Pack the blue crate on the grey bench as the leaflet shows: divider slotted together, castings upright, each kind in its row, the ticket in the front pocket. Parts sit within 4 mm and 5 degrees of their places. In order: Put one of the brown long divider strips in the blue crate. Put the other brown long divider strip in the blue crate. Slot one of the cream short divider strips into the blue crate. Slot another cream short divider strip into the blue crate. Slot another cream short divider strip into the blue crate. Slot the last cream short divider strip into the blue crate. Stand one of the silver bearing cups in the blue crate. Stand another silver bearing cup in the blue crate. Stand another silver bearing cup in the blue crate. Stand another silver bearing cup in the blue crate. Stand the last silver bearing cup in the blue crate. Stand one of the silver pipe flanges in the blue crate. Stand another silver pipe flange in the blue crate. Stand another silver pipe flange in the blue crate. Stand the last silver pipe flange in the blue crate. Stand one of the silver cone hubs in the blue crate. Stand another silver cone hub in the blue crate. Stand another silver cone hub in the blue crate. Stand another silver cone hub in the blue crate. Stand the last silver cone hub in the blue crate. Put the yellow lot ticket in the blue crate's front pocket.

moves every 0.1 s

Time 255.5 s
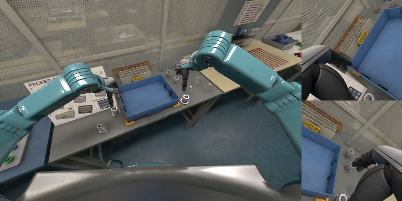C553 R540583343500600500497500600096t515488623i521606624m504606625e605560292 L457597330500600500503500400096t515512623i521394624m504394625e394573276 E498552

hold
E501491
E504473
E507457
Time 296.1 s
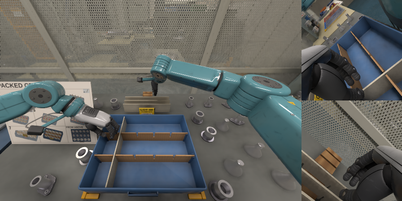C542 R509588366500600503501497600016t515531624i524562625m506562625e572544301 L461589300508600499400508499016t515469625i523438626m506438625e376551262 E500541

R463508530e447504501 L453488507500497505500
R474514522e459507498 L453492507500497505500
R487519513e477510497 L461494506500497504500
R496521505e492511498 L470496505500498504500
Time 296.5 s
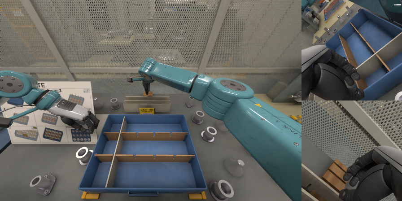C542 R497595376501600503501497600016t515531624i524562625m506562625e553546301 L441585303501600499400501494016t515469625i523438626m506438625e371547251 E500541

R500514501 L483498503
R501505501
hold
hold
L500500500
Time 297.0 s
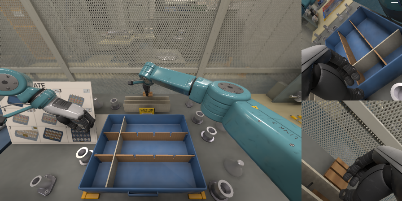C542 R497597376500600504501496600016t515531624i524562625m506562625e553548301 L438585303500600499400500493016t515469625i523438626m506438625e371546250 E500541

hold
hold
R501499500
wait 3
R499511499501499500500
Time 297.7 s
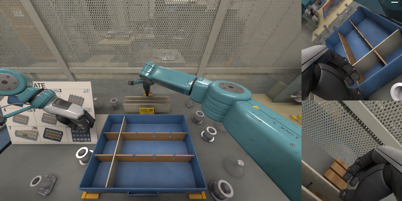C542 R498597376500600504501496600016t515531624i524562625m506562625e553548301 L438585303500600499400500493016t515469625i523438626m506438625e371546250 E500541

R499521499
R499522500
R499517500
R499510500
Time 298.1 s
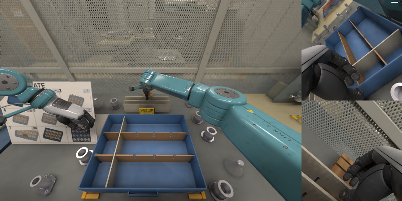C542 R497605376500600505500495600016t515531624i524562625m506562625e553552301 L438585303500600499400500493016t515469625i523438626m506438625e371546250 E500541

hold
hold
hold
Rt500505500i500495500m500495500
hold
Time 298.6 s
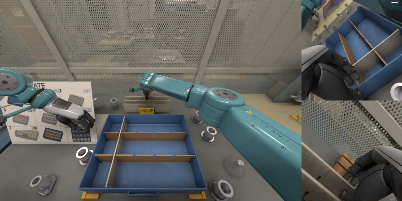C542 R497606376500600505500495600011t515533624i524560626m506560625e552553301 L438585303500600499400500493016t515469625i523438626m506438625e371546250 E500541

Ri500494500m500495500
Rt500504500i500494500m500495500
Rt500504500i500494500m500495500
Rt500504500i500495500m500495500
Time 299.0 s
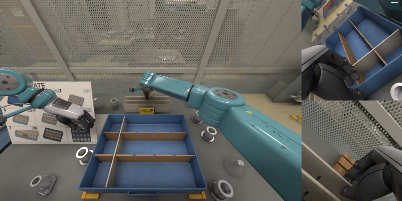C542 R497606376500600505500495600002t515537624i524554626m506555626e552553301 L438585303500600499400500493016t515469625i523438626m506438625e371546250 E500541

Rt500503499i499497499m500499499
Rt501511496i498494497m500496497
Rt502519492i497492495m499493495
Rt502520492i497491496m499492496
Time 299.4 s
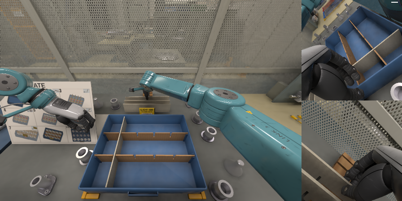C542 R497606376500600505500495600000t515539624i524553625m506553625e552553301 L438585303500600499400500493016t515469625i523438626m506438625e371546250 E500541

R500492500i497490496m499491496
R500477500i498489496
R501462499
R501451498500499501500e507473503
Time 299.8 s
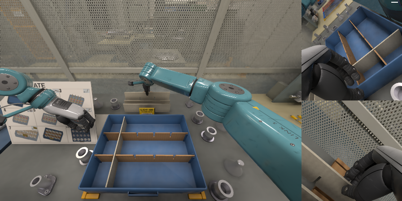C542 R497597376500600505500495600000t515539624i524552625m506553625e554549301 L438585303500600499400500493016t515469625i523438626m506438625e371546250 E500541

R503453492500495500500e517473502
R507462480500488500500
R513477467500480500500
R519489455500474500500
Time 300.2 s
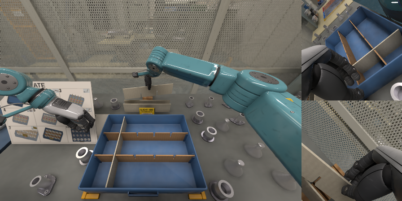C542 R501580365499600506478493597000t515539624i524552625m506553625e567541302 L438585303500600499400500493016t515469625i523438626m506438625e371546250 E500541

R521498447499470500500
R521501444499468500500e558505485
R520501444499467500500
R521501444499467500500
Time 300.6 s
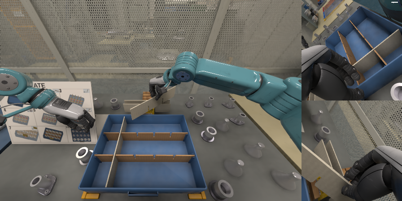C542 R510580342496600506436493577000t515539624i524552625m506553625e593543296 L438585303500600499400500493016t515469625i523438626m506438625e371546250 E500541

R521502445499467500500
R521501445499468500500
R521501445499468499500
R520501445499467499500
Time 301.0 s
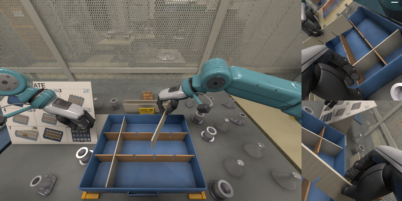C542 R518580321495600504410494544000t515539624i524552625m506553625e610546286 L438585303500600499400500493016t515469625i523438626m506438625e371546250 E500541

R519501448498469500500e526502478
R518501452498472500500
R514504464499478500500
R508510479499487500500
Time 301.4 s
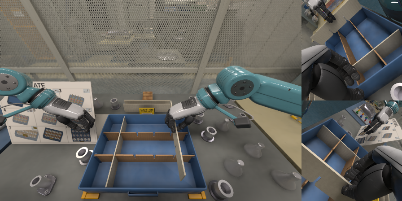C542 R526581300494600502400494503000t515539624i524552625m506553625e618547278 L438585303500600499400500493016t515469625i523438626m506438625e371546250 E500541

R503512491499494500500
R500507497
hold
R500500500
hold
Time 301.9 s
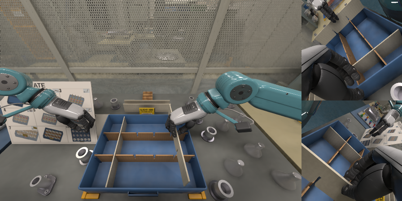C542 R526584298494600501400494500000t515539624i524552625m506553625e619549277 L438585303500600499400500493016t515469625i523438626m506438625e371546250 E500541

R500500500501501501500
R500501500504504503500
R500503499504504503500
R500505498502502502500
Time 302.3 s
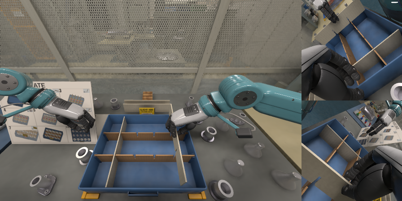C542 R526585298491599506400491504000t515539624i524552625m506553625e621549274 L438585303500600499400500493016t515469625i523438626m506438625e371546250 E500541

R500506498
R500507497499500500500
R500507498498500500500
R500506501496500500500
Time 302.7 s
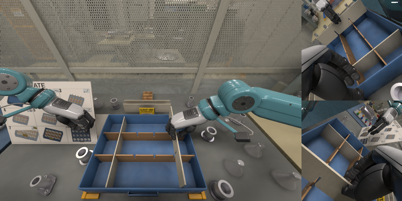C542 R526587298491599504401491504000t515539624i524552625m506553625e622551273 L438585303500600499400500493016t515469625i523438626m506438625e371546250 E500541

R500507503496500500500
R500511502
R500516501
R500521501
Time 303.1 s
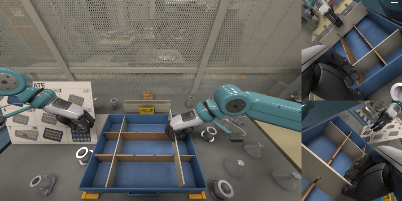C542 R526593298491600501401491505000t515539624i524552625m506553625e621553274 L438585303500600499400500493016t515469625i523438626m506438625e371546250 E500541

R500525501
R500526500
R500525499e500507498
R500522500
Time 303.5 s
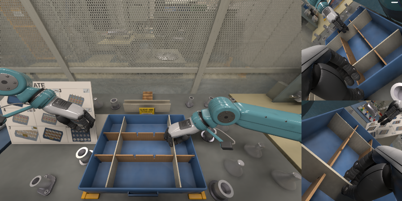C542 R526604298491600501401491505000t515539624i524552625m506553625e621557273 L438585303500600499400500493016t515469625i523438626m506438625e371546250 E500541

R501516501
hold
hold
hold
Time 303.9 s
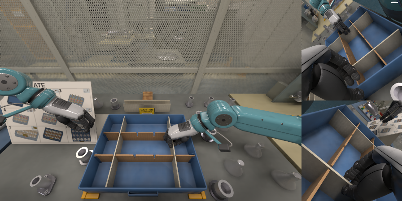C542 R526606299491600501401491505000t515539624i524552625m506553625e621559272 L438584303500600500400500493016t515469625i523438626m506438625e371546250 E500541

Rt502515495i498492497m500493497 L511501513500491500500
Rt501505498i499497499m500498499 L523502526501483500500
Rt500499500i500501500m500501500 L533502536501476500500e512503529
Rt500499500i500501500 L539502542501471499500e518502537
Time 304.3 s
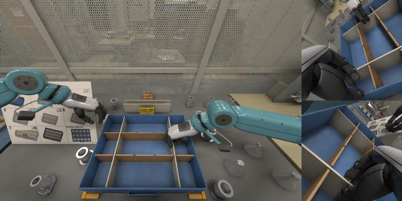C542 R526607299491600501401491505001t515538624i524553626m506554625e621559272 L448586315500600500406500466016t515469625i523438626m506438625e374548258 E500541

R500501499t500498500i500502500m500502500 L543502547502469499500
Rt500498500i500502500m500502500 L545503549502468499500
Rt500494500i501508500m500507500 L546502549502467499500
R501497500t500494500i500508500 L545502548502467499500
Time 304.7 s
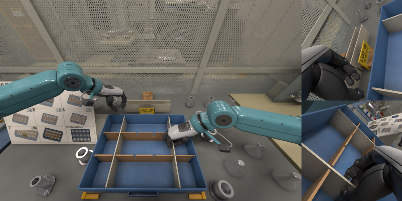C542 R526606298491600501401491505010t515534624i525559626m506559625e621559272 L467586336500600501432501427016t515469625i523438626m506438625e387549277 E500541

R500486500t500497500 L545502548503467499500
R501473501i499502500 L545502549503466499500
R505463503500502500500 L545502549503466499500
R512461506500505499500 L544503547503468500500
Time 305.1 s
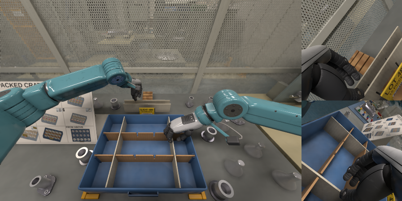C542 R528594299491600501401491507015t515532624i524562626m506562625e622554272 L486588356501600503474503403016t515469625i523438626m506438625e412550295 E500541

R526470512499510498500 L539508541502472500500e566497521
R541482519499514497500t500499500 L530512532502478500500
R549491523499517497500 L517518518502487500500
R552494525499519497500 L506523506
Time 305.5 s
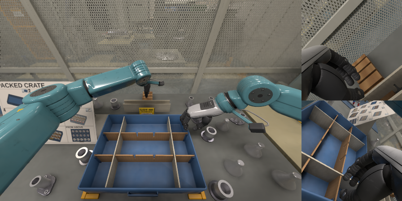C542 R546587308495600501404495529016t515531624i524562626m506562625e628549263 L497594368500600504500504400016t515469625i523438626m506438625e434550301 E500541

R551495524498519497500 L500516501
R548496523498518497500
R540497519499515497500
R531497515500511497500
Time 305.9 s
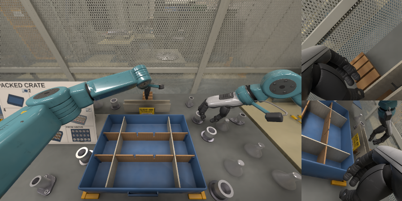C542 R565585317499600500414500551016t515531624i524562626m506562625e633546253 L497597368500600505500505400016t515469625i523438626m506438625e435553301 E500541

R517498509500506498500
hold
hold
hold
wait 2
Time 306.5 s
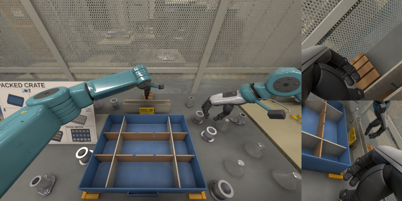C542 R568585318501600500416501554016t515531624i524562626m506562625e634546252 L497597368500600505500505400016t515469625i523438626m506438625e435553301 E500541

hold
R499500499
hold
R500500500
hold
L500501500
L501510499
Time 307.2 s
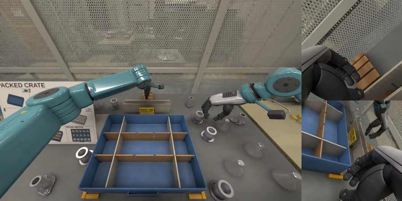C542 R568585318501600500416501554016t515531624i524562626m506562625e634546252 L497597368500600505500505400016t515469625i523438626m506438625e435553301 E500541

L501520499500501500500
L501521499
L500517500
L500510500
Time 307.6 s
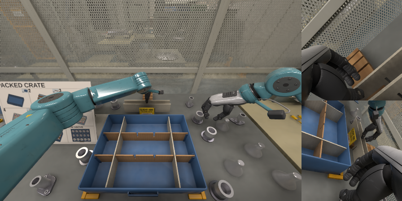C542 R568585318501600500416501554016t515531624i524562626m506562625e634546252 L497604367500600505500505400016t515469625i523438626m506438625e435557300 E500541

hold
hold
Lt500496500i500504500m500502500
Lt500494500i500506500m500505500
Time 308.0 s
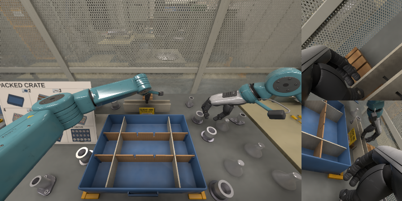C542 R568585318501600500416501554016t515531624i524562626m506562625e634546252 L497605367500600505499505400013t515467625i523440626m506439625e435557300 E500541

Lt500494500i500506500
Lt500494500i500507500m500505500
Lt500495500i500507500m500505500
Lt500495500m500505500
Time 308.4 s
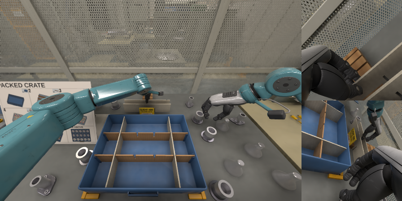C542 R568585318501600500416501554016t515531624i524562626m506562625e634546252 L497605367500600505499505400002t515462625i524446627m506445625e435557300 E500541

Lt500500499i500502499m500505500
Lt501492497i499506498m500501499
Lt502483494i498509497m499504497
Lt503475490i497512495m499507495
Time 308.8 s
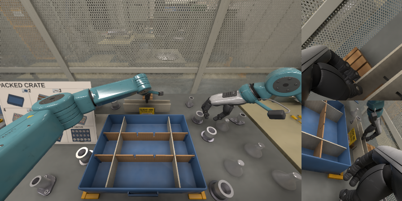C542 R568585318501600500416501554016t515531624i524562626m506562625e634546252 L497605367500600505499505400000t515461625i525447626m506446625e435557300 E500541

L500498499m499508495
L500485500i496513495
L500469500t502477491e498482503
Re500496499 L500456499e497475503
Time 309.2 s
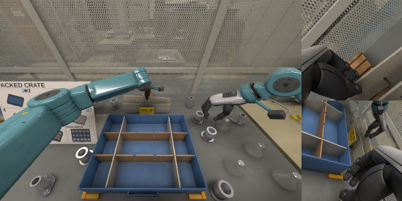C542 R568585318501600500416501554016t515531624i524562626m506562625e634546252 L497599367500600505499505400000t515460625i525447626m506446625e435554301 E500541

L499450496500502500500e496474502
L498457487500509500500e486480500
L497470476500516500500e475488497
L495484465500523500500e465497493
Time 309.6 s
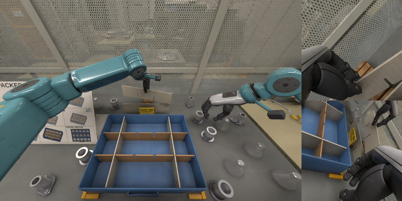C542 R568585318501600500416501554016t515531624i524562626m506562625e634545252 L496580360501600506483506402000t514460625i524448626m506445625e428546301 E500541

L494494456500529500500e459503489
L493500452499532500500
L493502451499532500500
L493501451499532500500
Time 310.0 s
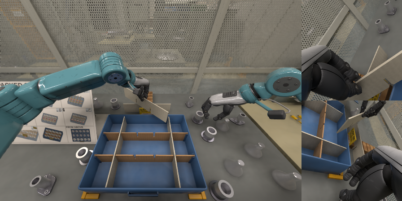C542 R568585318500600500416501554016t515531624i524562626m506562625e634545252 L493580339503600506441506420000t514460625i524448626m506445625e411547295 E500541

L493501451499533500500
L494501452499533500500
L494501452499533500500
L494501451499533500500e480501486
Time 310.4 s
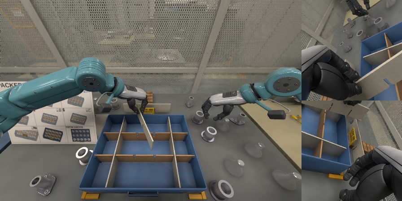C542 R568585318500600500416501554016t515531624i524562626m506562625e634545252 L491580321504600504413506452000t514460625i524448626m506445625e400550288 E500541

L494501452499532500500
L494501456499529500500
L495502462498526500500
L497507475498518501500
